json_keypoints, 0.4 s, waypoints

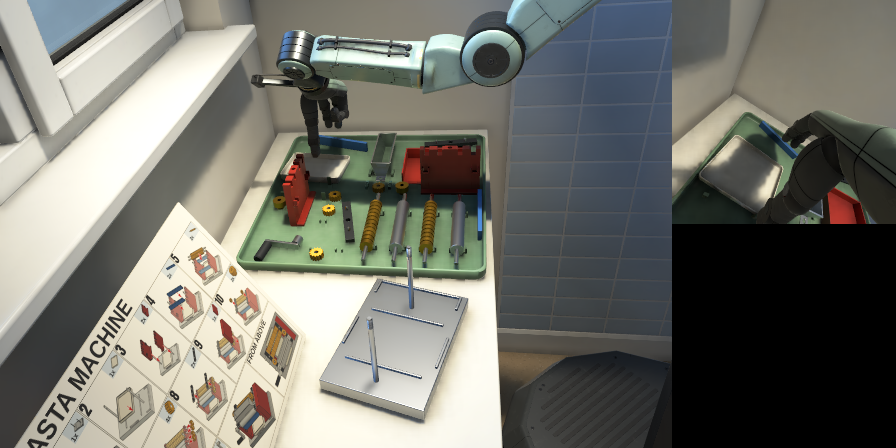R 661 323 101, 0 0 -100, 62 -78 0, 108, tips 19 -8 148, 30 120 150, 8 120 149, -14 48 80. Base. Camera -371 912 720, 70 -40 -59, -56 -82 -11
{"arm": {"points": [660.7, 323.1, 221.2, 620.6, 373.5, 101.3, 700.7, 273.1, 101.2], "thumb": [19.1, -7.7, 148.3], "index": [30.5, 119.8, 149.6], "middle": [7.9, 119.9, 149.4], "ring": [-13.5, 48.2, 79.6]}, "base": [0.0, 0.0, 0.000]}

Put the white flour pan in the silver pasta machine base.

{"arm": {"points": [660.9, 323.1, 159.7, 620.8, 373.3, 39.7, 700.8, 273.0, 39.6], "thumb": [19.1, -6.2, 148.4], "index": [30.4, 118.3, 149.6], "middle": [7.9, 118.5, 149.4], "ring": [-13.5, 48.2, 79.7]}}
